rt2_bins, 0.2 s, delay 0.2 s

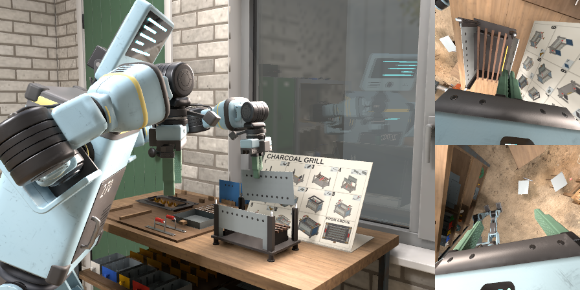R 330 -340 305, 1 0 -100, 0 -100 0, 110. L 536 223 222, 6 -4 -100, 65 76 0, 2. Base. Camera 448 -1219 482, -3 99 -11, 100 3 0

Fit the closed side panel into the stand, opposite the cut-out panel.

0 128 128 128 128 128 128 0 128 127 127 129 128 128 255 128 128 128
